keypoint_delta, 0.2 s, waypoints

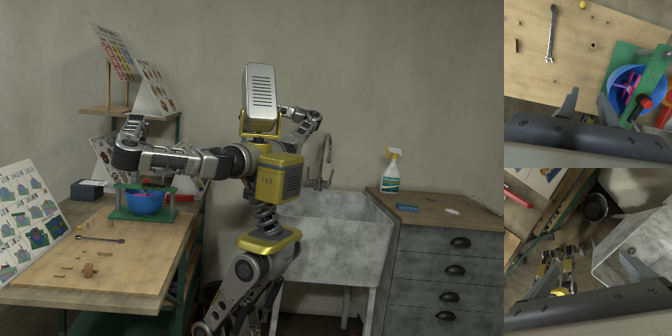R 18 283 1916, 0 100 0, 56 0 83, 110. L -407 373 1439, 0 100 0, -4 0 100, 35. Base. Camera 580, 2 20 98, 100 -9 0

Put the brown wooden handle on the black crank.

R500500500 L499512442500500498500499498 B500500500
